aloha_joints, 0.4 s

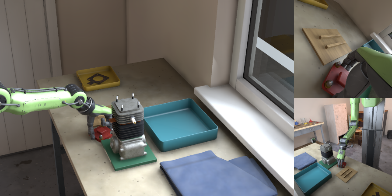R joints 5 -1 72 -38 -12, 504 -146 15, 4 -11 -99, 98 17 2, 69, tips 14 3 124, 24 88 126, 6 87 125, -10 41 58. Torso joints 856. Base. Camera -236 -1418 1039, 51 69 -52, 81 -59 1
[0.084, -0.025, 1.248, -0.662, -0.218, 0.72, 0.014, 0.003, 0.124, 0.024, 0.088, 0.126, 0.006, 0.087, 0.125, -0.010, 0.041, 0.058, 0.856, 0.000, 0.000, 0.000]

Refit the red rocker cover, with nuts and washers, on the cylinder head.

[0.060, -0.029, 1.399, -0.784, -0.221, 0.56, 0.016, 0.023, 0.123, 0.023, 0.081, 0.126, 0.006, 0.077, 0.124, -0.011, 0.042, 0.056, 0.856, 0.000, 0.000, 0.000]
